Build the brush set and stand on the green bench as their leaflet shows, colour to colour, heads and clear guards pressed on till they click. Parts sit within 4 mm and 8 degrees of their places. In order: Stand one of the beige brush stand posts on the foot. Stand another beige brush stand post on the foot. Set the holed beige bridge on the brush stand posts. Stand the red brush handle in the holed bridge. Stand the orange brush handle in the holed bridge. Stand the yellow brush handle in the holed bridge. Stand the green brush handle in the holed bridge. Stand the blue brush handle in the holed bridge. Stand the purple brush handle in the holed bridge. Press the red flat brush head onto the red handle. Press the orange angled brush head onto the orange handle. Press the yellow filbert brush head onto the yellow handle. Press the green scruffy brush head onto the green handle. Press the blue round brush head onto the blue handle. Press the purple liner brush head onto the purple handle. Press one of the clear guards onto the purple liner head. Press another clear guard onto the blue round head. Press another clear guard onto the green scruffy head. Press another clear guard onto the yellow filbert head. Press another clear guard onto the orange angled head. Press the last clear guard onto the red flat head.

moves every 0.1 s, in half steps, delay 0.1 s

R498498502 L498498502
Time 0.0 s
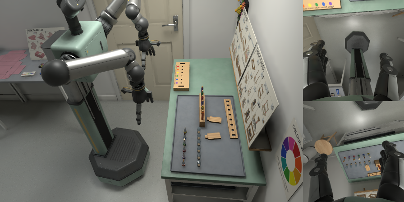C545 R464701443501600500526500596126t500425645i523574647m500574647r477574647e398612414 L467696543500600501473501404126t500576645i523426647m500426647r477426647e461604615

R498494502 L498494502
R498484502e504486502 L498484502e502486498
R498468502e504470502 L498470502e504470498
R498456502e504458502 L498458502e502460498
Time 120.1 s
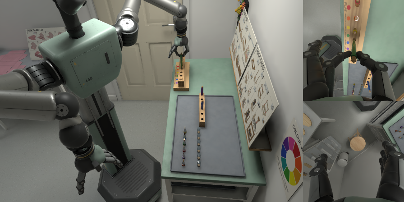C545 R434670344500600500571500570126t500425645i523574647m500574647r477574647e362581352 L521722586497600501599503487009t500515645i523421645m500488646r477416643e462609592

L498500500
L500508500
L500516500
L498522500500500502500
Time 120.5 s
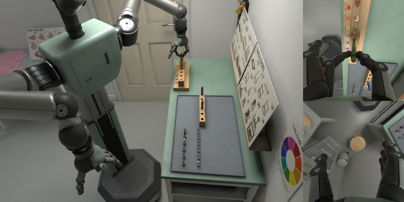C545 R434670344501600500571500570126t500425645i523574647m500574647r477574647e362581352 L522723586497600501599503487009t500515645i523421645m500488646r477416643e463609592

L496528500
L496540500
L496550502
L496552500
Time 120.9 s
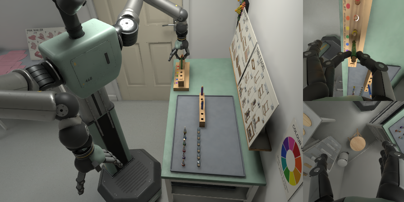C545 R434670344501600500571500570126t500425645i523574647m500574647r477574647e362581352 L522731586496600501599504487009t500515645i523421645m500488646r477416643e467613592

L496546500e514526501
L498536500e512524501
L496526500e508516501
L496520500
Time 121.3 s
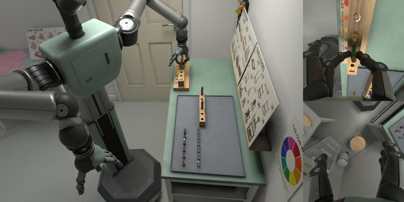C545 R434670344501600500571500570126t500425645i523574647m500574647r477574647e362581352 L522741586496600500599504487009t500515645i523421645m500488646r477416643e470618592

L496518500
hold
L498502500
hold
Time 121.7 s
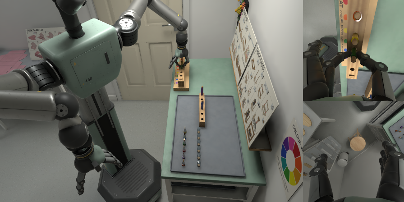C545 R434670344501600500571500570126t500425645i523574647m500574647r477574647e362581352 L522744586496600501599504487009t500515644i523421645m500488646r477416643e472619592

hold
Lt500492497i500501500m500511496r500501500
L498496502t500497499m500504499
Lt500501500i500499500m500499500r500499500
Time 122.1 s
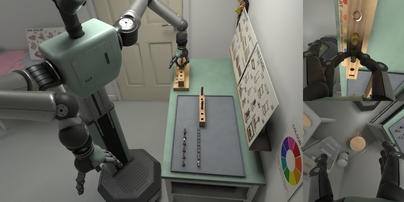C545 R434670344501600500571500570126t500425645i523574647m500574647r477574647e362581352 L522744586496600501599504487009t500515644i523422645m500488647r477417643e472619592

L498496500i500499500
L496494500t500501500m500500499
L496492500t500501500m500500499
L498480500t500503500m500498500
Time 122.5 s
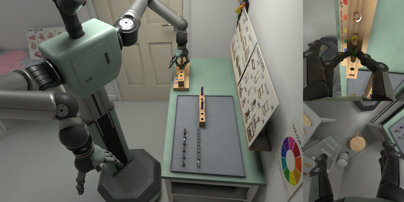C545 R434670344500600500571500570126t500425645i523574647m500574647r477574647e362581352 L521743586496600501599504487013t500516645i523421645m500486646r477416643e471619592

L498464498t500508500i500492496m500492500r500496497
L499448490t500510500i500486492m500489500r500488492
L502444478t500512500i500484491m500488500e484480501
L510472451t500512500i500487491m500488500r500492494e506500499
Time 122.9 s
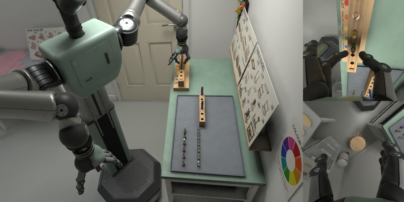C545 R434670344500600499571500570126t500425645i523574647m500574647r477574647e362581352 L522733584496600501599504487031t500526645i523409638m500476646r477406637e468614592

L517506425t500508500i500490492r500496496e533516495
L524526406i500493494r500496496e553526491
L527530400r500494495e561528487
L525528400500500498500r500495496e568530480
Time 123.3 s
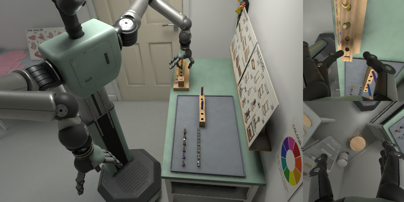C545 R434670344500600500571500570126t500425645i523574647m500574647r477574647e362581352 L527737565496600501599504487047t500533645i523399630m500468646r477405636e478619590

L523524396e573530474
L521516395i500499499r500496497e571530470
L523506396r500496497
L523484400r500496497
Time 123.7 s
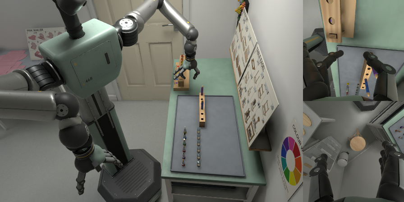C545 R434671344500600500571500570126t500425645i523574647m500574647r477574647e361582352 L533742542497600501599503487047t500533645i523398629m500468646r477401633e493625584

L522464406r500496496
L520474409
L520490409498502500500
L522504406
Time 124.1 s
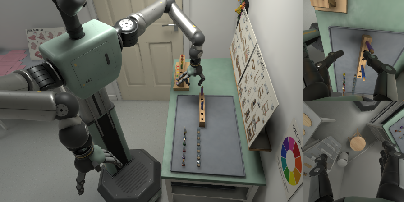C545 R434670344500600500571500570126t500425645i523574647m500574647r477574647e361582352 L538737521497600501599503486048t500533645i523397629m500468646r477398629e506628575

L525508402
L525496400e567514428
L520484407500500498500e558510431
L514490429e543506446
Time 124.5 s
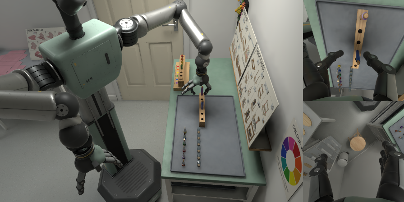C545 R434670343500600499571500570126t500425645i523574647m500574647r477574647e361581352 L543737499497600501599503486048t500533645i523397629m500468646r477398629e520632560

L508500457
L504500480
hold
hold
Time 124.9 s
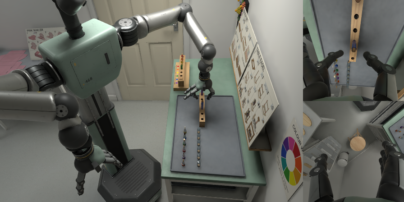C545 R434670344501600500571500570126t500425645i523574647m500574647r477574647e361581352 L545737493497600501599503486048t500533645i523397629m500468646r477398629e524633555

hold
L498508500t500498500m500501500
L500518498t500495500m500504500
L500530500502500500500
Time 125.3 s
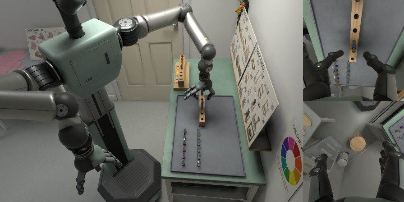C545 R434670344501600500571500570126t500425645i523574647m500574647r477574647e361581352 L545739493497600501599503486045t500532645i523397629m500469646r477398629e524633554

L498538502t500495500m500504500
L498534502t500495500m500504500
L498524502t500495500m500504500
L498510500t500495500m500504500
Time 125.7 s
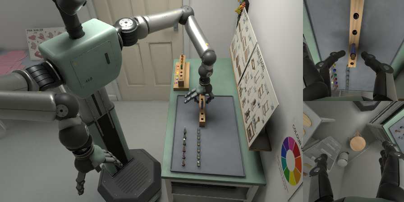C545 R434670344500600500571500570126t500425645i523574647m500574647r477574647e361581352 L545746493497600501599503486034t500526645i523397629m500474646r477398629e526635551

Lt500495500m500504500
Lt500495500m500504500
Lt500495500m500504500
Lt500495500m500504500
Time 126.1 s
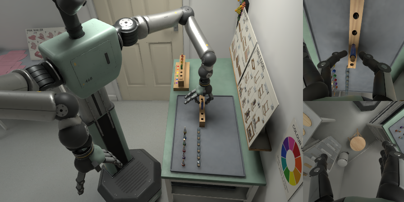C545 R434670344501600500571500570126t500425645i523574647m500574647r477574647e361581352 L545747493497600501599503486024t500521645i523397629m500479646r477398629e526635551

Lt500495500m500504500
Lt500495500m500504500
Lt500495500m500504500
Lt500495500m500504500
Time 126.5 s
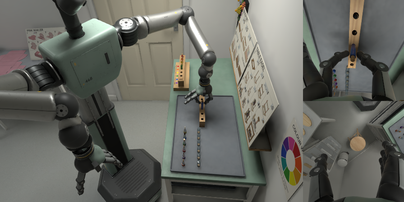C545 R434670344501600500571500570126t500425645i523574647m500574647r477574647e361581352 L545747493497600501599503486014t500515645i523397629m500483646r477398629e526635551

Lt500495500m500504500
Lt500499500m500501500
Lt500496498i500502502m500507497r500502502
Lt500493496i500505504m500513494r500505504
Lt500490495i500506505m500516493r500506505
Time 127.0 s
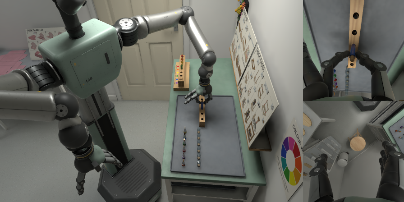C545 R434670344501600500571500570126t500425645i523574647m500574647r477574647e361581352 L545747493497600501599503486010t500513645i523399631m500485646r477399631e526635551

L496496502i500506505r500506505
L496482500i500506505r500506505
L498464500i500507505r500507505
L498436502i500507504r500507504
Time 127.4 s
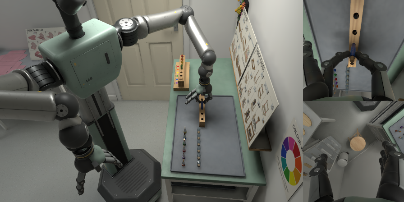C545 R434670344500600500571500570126t500425645i523574647m500574647r477574647e361581352 L545743493497600501599503486009t500512644i523407637m500486646r477407637e525634553

L495416506i500507504r500507504
L490428523i500507504r500507504
L482454545i500507504r500507504
L476484570i500507504r500507504
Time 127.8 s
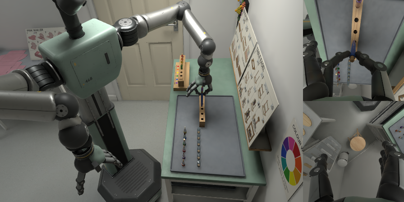C545 R434670343501600500571500570126t500425645i523574647m500574647r477574647e361581352 L544729498498600501599502486009t500512644i523416642m500486646r477416642e520631561

L470504592i500507503r500507503
L465514599e434490565
Re504500500 L465514601e428492564
L465506601e424490562
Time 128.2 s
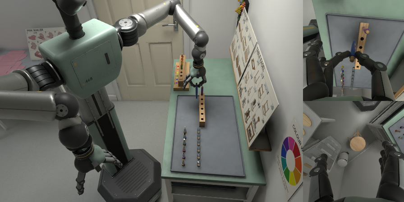C545 R434670344501600500571500570126t500425645i523574647m500574647r477574647e361581352 L537731520497600501599503486009t500512644i523422645m500486646r477422645e505628576

L467498598e421486555
L465490601e415482551
L465478597e412480546
L468458590500498500500e417470535
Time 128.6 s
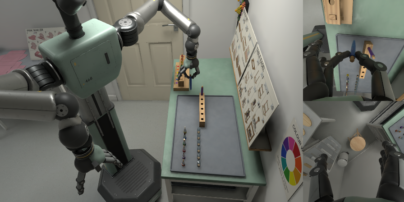C545 R434670344500600500571500570126t500425645i523574647m500574647r477574647e361581352 L531729541498600501599503486009t500512644i523423645m500486646r477423645e486625587

L471444584e423452525
L470448586e424452519
L470462590e433446510
L468482594e437454507
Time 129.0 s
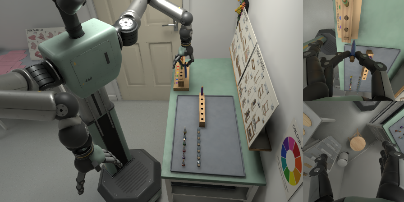C545 R434670344500600500571500570126t500425645i523574647m500574647r477574647e362581352 L525719560497600501599503487009t500512644i523423645m500486646r477423645e469614592

L470496590
L476510566
L484516541
L494510518
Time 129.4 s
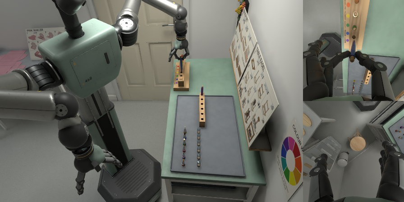C545 R434670344501600500571500570126t500425645i523574647m500574647r477574647e362581352 L520721575497600501599503487009t500512644i523423645m500486646r477423645e462610592

L498502504
hold
L496498500500500498500
hold
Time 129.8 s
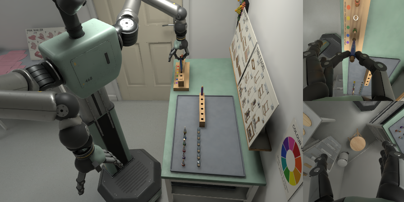C545 R434670344500600500571500570126t500425645i523574647m500574647r477574647e362581352 L520721576498600501599502487009t500512644i523423645m500486646r477423645e461610593

hold
L500502500500500502500
L504506502499500506500
L504512502499500506500
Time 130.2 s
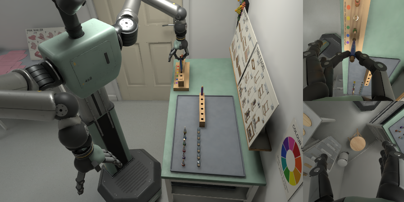C545 R434670344501600500571500570126t500425645i523574647m500574647r477574647e362581352 L521722576496600501599504487009t500512644i523423645m500486646r477423645e463611592

L500520500
L498526502
L496532500500500500500e512516501
L494542499e516526501
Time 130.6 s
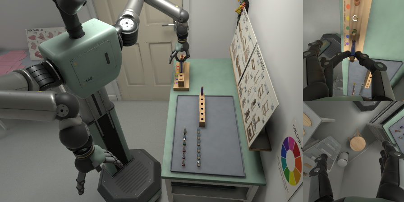C545 R434670344501600500571500570126t500425645i523574647m500574647r477574647e362581352 L521728576494600500599506487009t500512644i523423645m500486646r477423645e467613592

L496548502
L498548500
L498542500
L498532498
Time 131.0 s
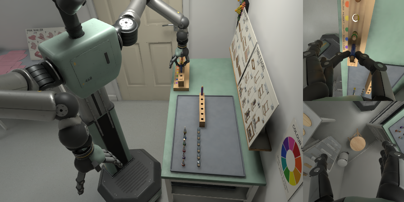C545 R434670344501600500571500570126t500425645i523574647m500574647r477574647e362581352 L521739576494600500599506486009t500512644i523423645m500486646r477423645e471618592

L496522500
L496518502
L496516502
L498508500
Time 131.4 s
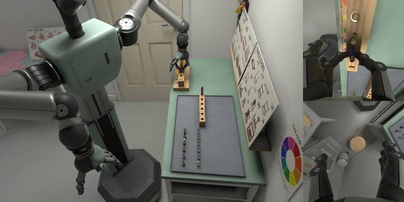C545 R434670344501600500571500570126t500425645i523574647m500574647r477574647e362581352 L521744576494600500599506487009t500512644i523423645m500486646r477423645e474620592

L498502500
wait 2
Lt500493498m500511496
L496496500t500498499m500504499
Lt500501500m500499500
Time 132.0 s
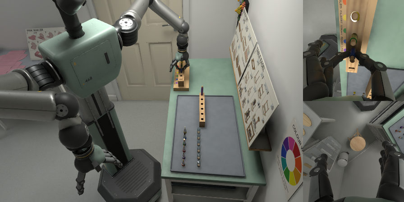C545 R434670344501600500571500570126t500425645i523574647m500574647r477574647e362581352 L521744576494600500599506487009t500512644i523423645m500485646r477423645e474620592

L498496500
L498494500t500501500
L498492500m500499500
L496482500t500504500i500497499m500497500r500497499e488500503
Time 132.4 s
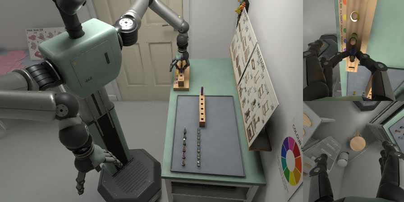C545 R434670344500600500571500570126t500425645i523574647m500574647r477574647e362581352 L521743576494600500599506487013t500514645i523423645m500484646r477423645e473619592

L496468500t500510500i500490495m500492500r500490495
L501448494t500512500i500486492m500490500r500486493
L506438482t500513500i500486492m500488500r500486492
L520454458t500512500i500489493m500489500r500488492
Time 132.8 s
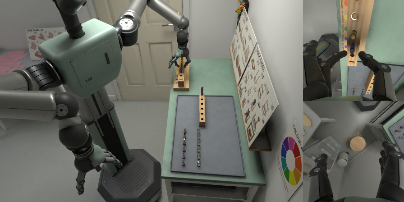C545 R434670344501600499571500570126t500425645i523574647m500574647r477574647e362581352 L522733574495600500599505487033t500525645i523410638m500474646r477409638e470616592

L536480435t500509500i500491494m500493500r500489492e541512492
L547498418500500498500i500492494m500498500e557526487
L550506412i500494495r500495496e570524480
L548506410e575526474
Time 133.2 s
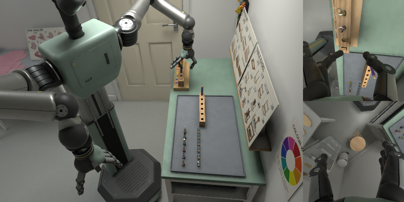C545 R434670344500600500571500570126t500425645i523574647m500574647r477574647e362581352 L531732558495600501599505487048t500533645i523398630m500468646r477398630e481620589

L548506414500502498500
L546506412i500497497
L546504412498500498500
L546508416
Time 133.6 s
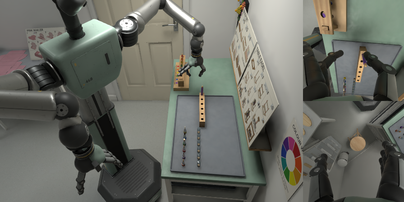C545 R434670344501600500571500570126t500425645i523574647m500574647r477574647e361581352 L542733538496600501599504486048t500534645i523400631m500468646r477398630e498625581

L543512421500500498500
L529514444
L517514465
L505506486
